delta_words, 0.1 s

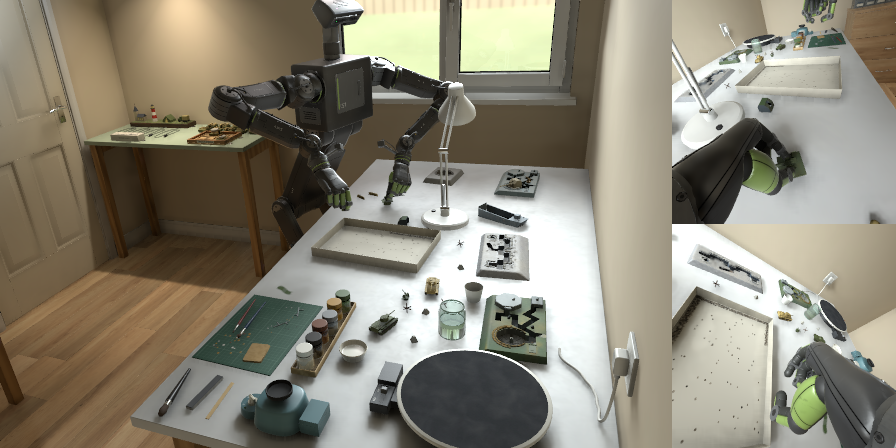R -36 664 1582, -1 100 0, 64 1 -77, 12, tips 18 28 107, 17 66 108, 6 44 74, -10 40 66, -21 38 59. L 150 780 1960, -43 90 -8, -16 1 99, 3, tips 14 -33 124, 16 -57 124, 6 -45 63, -10 -43 56, -22 -42 51. Base. Camera 1567, -3 41 91, 100 7 0

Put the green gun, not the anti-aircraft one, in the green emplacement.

R right 0 tipaway 0t500500500i500500500m500500500r500500499l500500500 L down 7 tipaway 1 tipright 1 close 3t502486495i502514494m500501500r500501500l500500500 B500500500
